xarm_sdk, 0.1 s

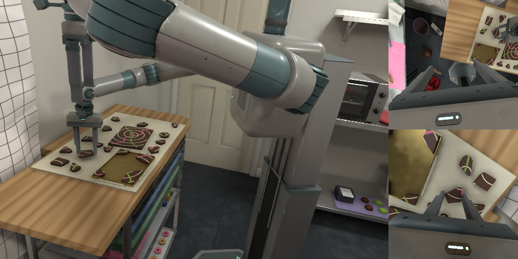R 665 -247 39, 0 0 -100, 100 -3 0, 56. L 586 105 413, 0 0 -100, 0 -100 0, 128. Base. Camera 421 842 634, -17 -90 -40, -99 14 10
right.set_servo_cartesian([665.3, -247.0, 38.9, 179.9, -0.1, 88.1])
right.set_gripper_position(370)
left.set_servo_cartesian([585.8, 104.7, 412.5, -179.9, 0.1, 0.1])
left.set_gripper_position(850)
base.move(0.0, 0.0, 0.0)

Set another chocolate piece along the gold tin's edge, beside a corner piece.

right.set_servo_cartesian([651.9, -241.7, 57.4, 180.0, -0.1, 85.3])
right.set_gripper_position(345)
left.set_servo_cartesian([585.7, 104.8, 412.6, -180.0, 0.1, 0.1])
